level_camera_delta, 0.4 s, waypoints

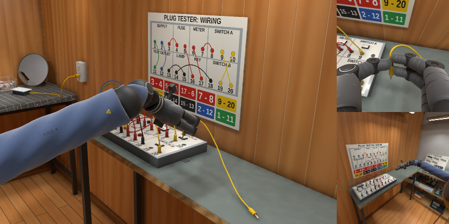R 67 389 1083, 54 58 61, 74 1 -67, 0, tips 0 -14 159, 15 5 160, -15 11 160. Base. Camera 546, 0 30 95, 100 -1 0

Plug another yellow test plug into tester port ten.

R499516518527457487500t500506496i500496498m500495498 B500500500
